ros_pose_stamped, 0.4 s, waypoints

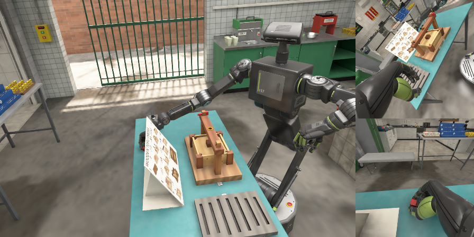R 715 -423 18, 46 34 -82, 60 -80 0, 7, tips 15 30 124, 15 62 126, 6 43 74, -10 40 66, -21 39 60. L 403 381 310, 1 0 -100, -50 87 0, 19, tips 15 -30 125, 24 -64 126, 6 -64 125, -10 -41 66, -22 -39 59. Base. Camera 1233 695 903, -50 -71 -49, -80 60 -6
right_pose: {position: {x: 0.7153, y: -0.4227, z: 0.0178}, orientation: {x: -0.905, y: -0.302, z: -0.284, w: 0.095}}
right_gripper: {position: 0.0074}
right_thumb: {thumb_x: 0.0152, thumb_y: 0.0301, thumb_z: 0.1242}
right_index: {index_x: 0.0154, index_y: 0.0617, index_z: 0.1257}
right_middle: {middle_x: 0.0064, middle_y: 0.0433, middle_z: 0.0742}
right_ring: {ring_x: -0.0098, ring_y: 0.0400, ring_z: 0.0662}
right_little: {little_x: -0.0211, little_y: 0.0387, little_z: 0.0599}
left_pose: {position: {x: 0.4025, y: 0.3805, z: 0.3101}, orientation: {x: -0.257, y: 0.966, z: -0.002, w: 0.003}}
left_gripper: {position: 0.0191}
left_thumb: {thumb_x: 0.0147, thumb_y: -0.0296, thumb_z: 0.1246}
left_index: {index_x: 0.0241, index_y: -0.0636, index_z: 0.1258}
left_middle: {middle_x: 0.0061, middle_y: -0.0639, middle_z: 0.1254}
left_ring: {ring_x: -0.0097, ring_y: -0.0406, ring_z: 0.0663}
left_little: {little_x: -0.0215, little_y: -0.0391, little_z: 0.0594}
base: {forward: 0.0000, left: 0.0000, turn_left: 0.000}

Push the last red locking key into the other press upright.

right_pose: {position: {x: 0.7155, y: -0.4221, z: 0.0180}, orientation: {x: -0.905, y: -0.302, z: -0.284, w: 0.095}}
right_gripper: {position: 0.0000}
right_thumb: {thumb_x: 0.0157, thumb_y: 0.0408, thumb_z: 0.1215}
right_index: {index_x: 0.0170, index_y: 0.0499, index_z: 0.1221}
right_middle: {middle_x: 0.0064, middle_y: 0.0433, middle_z: 0.0718}
right_ring: {ring_x: -0.0098, ring_y: 0.0400, ring_z: 0.0637}
right_little: {little_x: -0.0206, little_y: 0.0392, little_z: 0.0574}
left_pose: {position: {x: 0.4027, y: 0.3807, z: 0.3100}, orientation: {x: -0.257, y: 0.966, z: -0.001, w: 0.003}}
left_gripper: {position: 0.0193}
left_thumb: {thumb_x: 0.0149, thumb_y: -0.0291, thumb_z: 0.1246}
left_middle: {middle_x: 0.0063, middle_y: -0.0645, middle_z: 0.1254}
left_ring: {ring_x: -0.0098, ring_y: -0.0406, ring_z: 0.0664}
left_little: {little_x: -0.0211, little_y: -0.0390, little_z: 0.0589}
